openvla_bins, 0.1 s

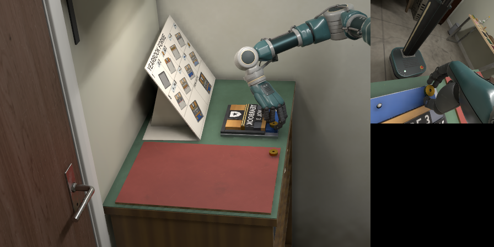R 282 -4 1971, 8 84 53, 60 38 -70, 27, tips 15 25 124, 24 68 125, 6 68 125, -9 40 66, -21 39 59. Base. Camera 1096, -9 -85 -52

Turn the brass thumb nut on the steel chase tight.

128 128 128 128 130 129 53 128 128 128 128 127 128 128 127 128 128 128 128 128 128 128 128 128 128
